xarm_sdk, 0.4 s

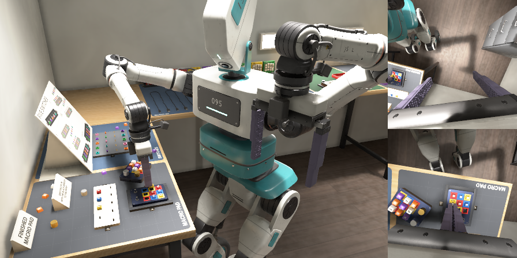R 385 -88 846, -3 8 -100, 41 91 6, 3. L 343 398 1126, 0 0 -100, 0 100 0, 128. Base. Camera 857 723 1492, -58 -69 -43, -76 65 -1
right.set_servo_cartesian([384.8, -87.9, 846.2, 176.5, -3.4, 155.9])
right.set_gripper_position(18)
left.set_servo_cartesian([343.5, 398.1, 1126.0, 180.0, 0.0, 180.0])
left.set_gripper_position(850)
base.move(0.0, 0.0, 0.0)

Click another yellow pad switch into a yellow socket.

right.set_servo_cartesian([384.8, -88.0, 842.5, 176.5, -3.4, 155.9])
right.set_gripper_position(0)
left.set_servo_cartesian([343.4, 398.2, 1125.9, 180.0, 0.0, 180.0])
